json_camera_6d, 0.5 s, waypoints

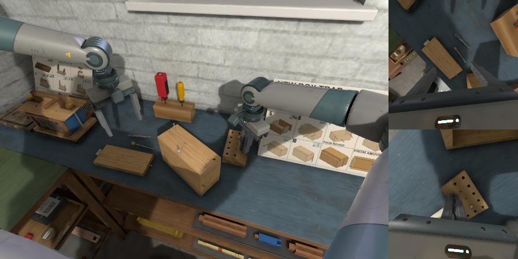R 193 74 742, 5 71 70, -46 -61 65, 6. L -253 -20 701, 4 71 70, 73 -50 47, 109. Base. Camera 636, -4 -71 -70
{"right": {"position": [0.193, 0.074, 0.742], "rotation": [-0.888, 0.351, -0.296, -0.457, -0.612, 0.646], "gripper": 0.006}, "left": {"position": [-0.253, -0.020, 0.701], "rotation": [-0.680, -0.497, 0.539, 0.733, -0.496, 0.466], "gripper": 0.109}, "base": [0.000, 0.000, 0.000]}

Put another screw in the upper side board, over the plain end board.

{"right": {"position": [0.188, 0.036, 0.700], "rotation": [-0.888, 0.351, -0.296, -0.457, -0.613, 0.644], "gripper": 0.000}, "left": {"position": [-0.223, -0.085, 0.728], "rotation": [-0.454, -0.654, 0.606, 0.890, -0.368, 0.269], "gripper": 0.066}, "base": [0.000, 0.000, 0.000]}
